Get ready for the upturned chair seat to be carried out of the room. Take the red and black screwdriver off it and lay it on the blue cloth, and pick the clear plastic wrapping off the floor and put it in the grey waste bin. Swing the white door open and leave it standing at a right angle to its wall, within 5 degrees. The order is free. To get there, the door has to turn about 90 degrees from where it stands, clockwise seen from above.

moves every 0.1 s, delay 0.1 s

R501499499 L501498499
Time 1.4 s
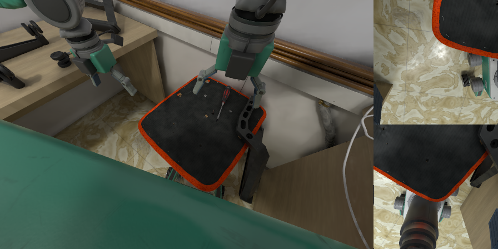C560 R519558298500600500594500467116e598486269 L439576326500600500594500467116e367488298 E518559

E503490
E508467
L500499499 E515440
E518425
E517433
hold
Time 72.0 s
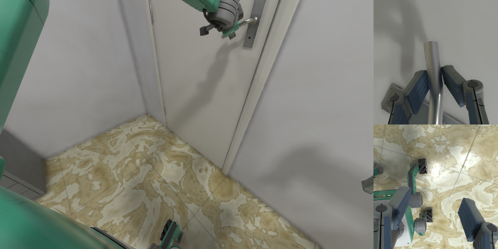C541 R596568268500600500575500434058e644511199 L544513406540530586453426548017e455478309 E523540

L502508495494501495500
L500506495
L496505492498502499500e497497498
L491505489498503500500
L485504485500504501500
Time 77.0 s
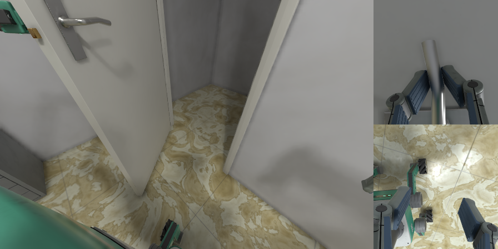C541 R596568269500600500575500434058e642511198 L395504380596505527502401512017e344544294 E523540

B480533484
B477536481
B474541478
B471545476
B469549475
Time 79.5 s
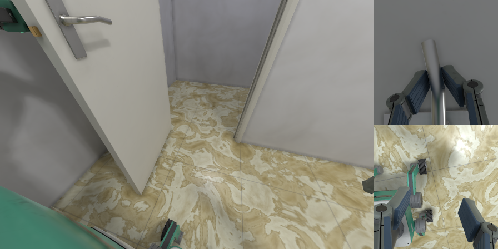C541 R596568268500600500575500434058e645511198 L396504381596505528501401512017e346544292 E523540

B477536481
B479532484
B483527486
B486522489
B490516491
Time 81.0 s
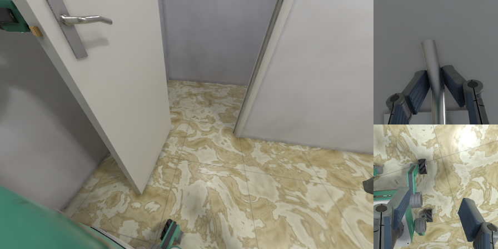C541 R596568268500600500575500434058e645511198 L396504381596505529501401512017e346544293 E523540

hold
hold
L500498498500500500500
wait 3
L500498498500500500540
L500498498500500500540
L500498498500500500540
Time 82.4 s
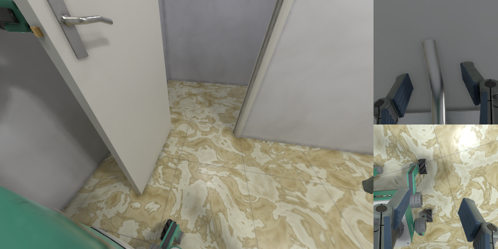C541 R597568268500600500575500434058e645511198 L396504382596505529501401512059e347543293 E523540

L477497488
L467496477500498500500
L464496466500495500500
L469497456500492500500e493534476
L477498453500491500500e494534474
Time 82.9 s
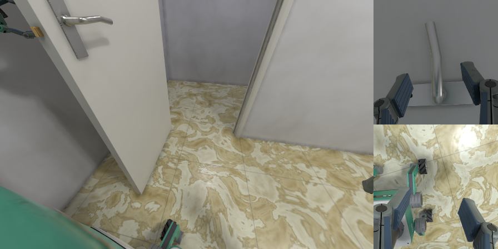C541 R597568268500600500575500434058e645511198 L380503369594504535500401512059e344554286 E523540

L485498460500493501500
L490497472501495500500
L496498486
L499498494
hold
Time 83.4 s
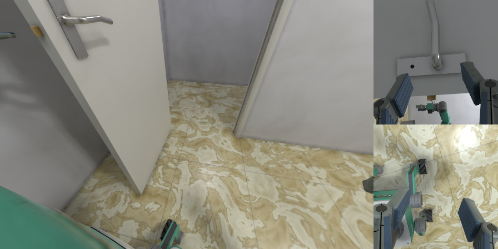C541 R597567268500600500575500434058e645511198 L375503357590504543499401512059e344563280 E523540

L501498499
hold
hold
L502497498
L503497497
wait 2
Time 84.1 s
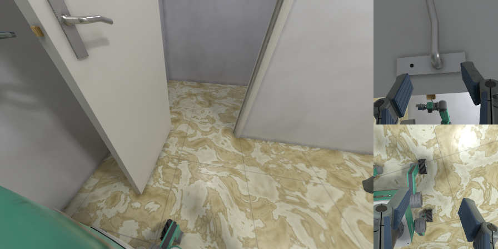C541 R597567268500600500575500434058e645511198 L376503357590504542499401512059e344563280 E523540

hold
hold
hold
hold
hold
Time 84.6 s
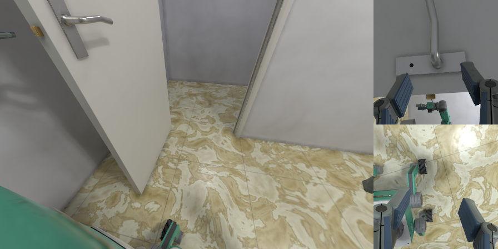C541 R597567268500600500575500434058e645511198 L376503357590504542499401512059e344563280 E523540

hold
hold
hold
hold
hold
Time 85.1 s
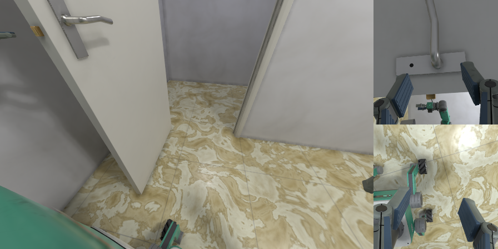C541 R597567268500600500575500434058e645511198 L376503357590504542499401512059e344563280 E523540

done
